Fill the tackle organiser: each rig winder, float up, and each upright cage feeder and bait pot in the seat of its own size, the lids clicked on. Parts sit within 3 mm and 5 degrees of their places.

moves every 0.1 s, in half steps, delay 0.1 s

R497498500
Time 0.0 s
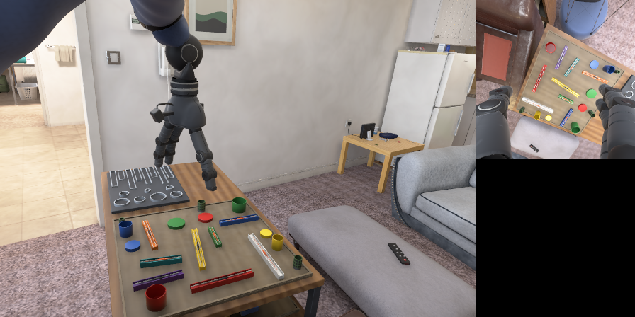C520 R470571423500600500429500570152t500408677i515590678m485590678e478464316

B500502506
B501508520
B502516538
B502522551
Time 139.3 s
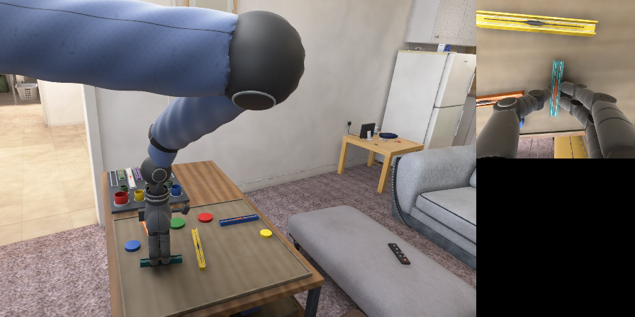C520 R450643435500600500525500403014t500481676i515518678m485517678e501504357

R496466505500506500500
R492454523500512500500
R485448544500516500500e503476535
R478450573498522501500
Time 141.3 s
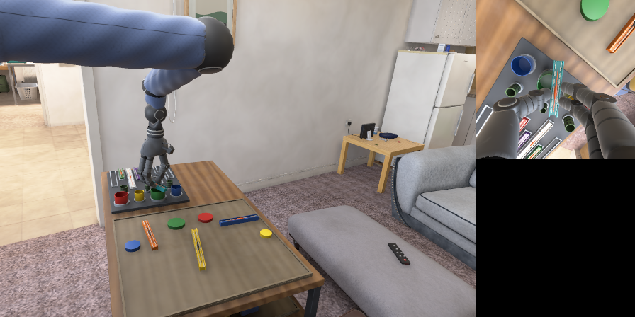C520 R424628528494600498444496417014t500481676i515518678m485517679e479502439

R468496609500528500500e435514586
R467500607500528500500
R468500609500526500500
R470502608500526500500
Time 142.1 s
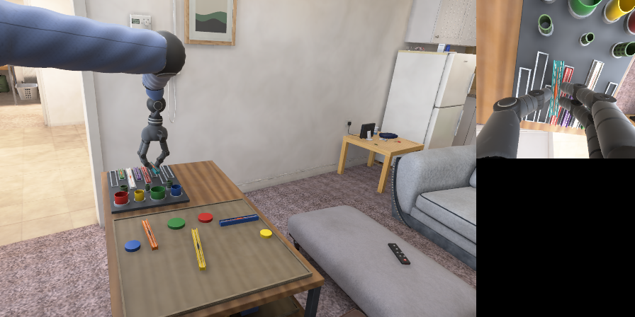C520 R411629574491600498416491446014t500481676i515518678m485517679e446509473

R478522576501520497500
R485526547502514499500
R493526524
R499518507501502497500
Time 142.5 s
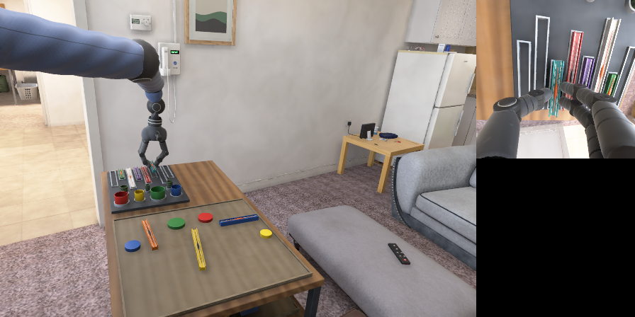C520 R407635588490600498410490458014t500481676i515518678m485517679e426516485

R498512501
R497504499
R496502497502500499500
hold
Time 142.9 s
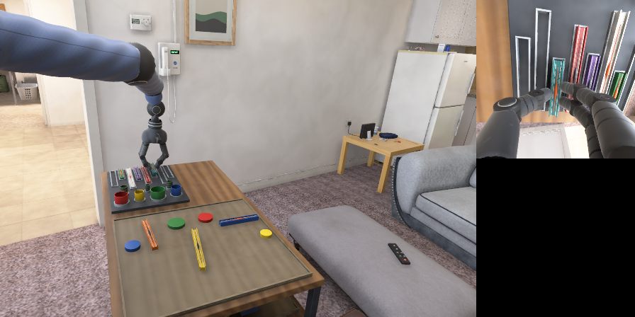C520 R407638589491600498410491458014t500481676i515518678m485517679e422518487

hold
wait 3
R496498497
R497498495
hold
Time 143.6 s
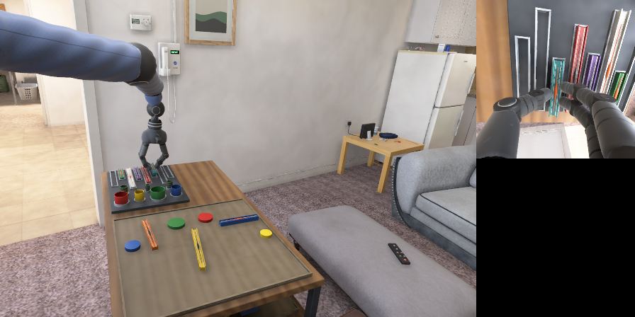C520 R407638589491600498410491458014t500481676i515518678m485517679e423518486

hold
hold
R496498497
R494500497
R495504496
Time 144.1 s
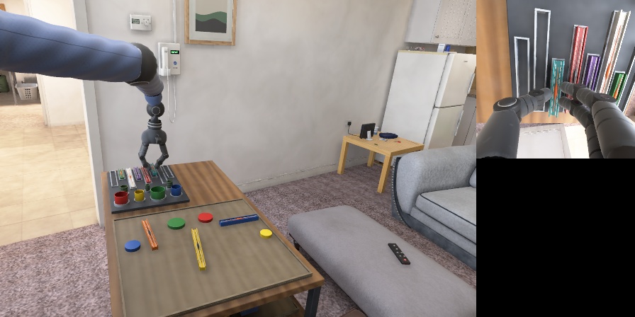C520 R407638588491600498410491458014t500481676i515518678m485517679e424518486

R496506497
R499506498
R497504499
R496502497
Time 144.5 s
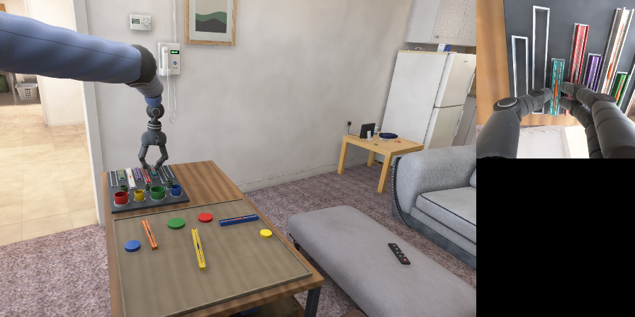C520 R407640588491600498410491458014t500481676i515518678m485517679e423519486

R496500497
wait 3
R497498499t500506498i500496499m500495498
Rt500502499i500499499m500498499
R496496500t500499500i500501500m500501500
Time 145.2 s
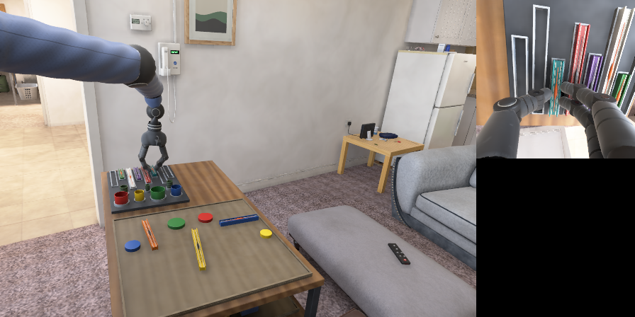C520 R407640588491600498410491458014t500481676i515518678m485517679e423519486

R496492497t500498500i500502500m500502500
R496490497t500497500i500503500m500504500
R497486499t500497500i500503500
R497484499t500498500m500504500
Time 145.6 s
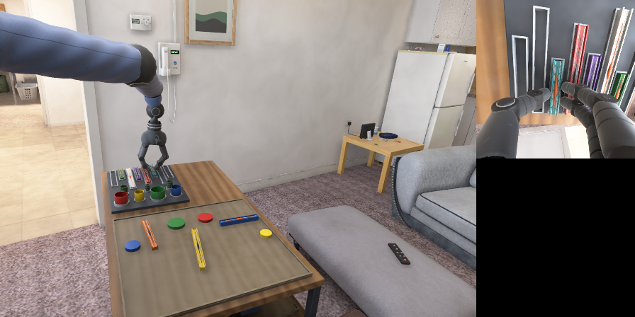C520 R407639589491600498410491458019t500478676i515520678m485520679e423519486

Rm500502500
R498494496
hold
hold
R501486493t500496500i500504500m500503499
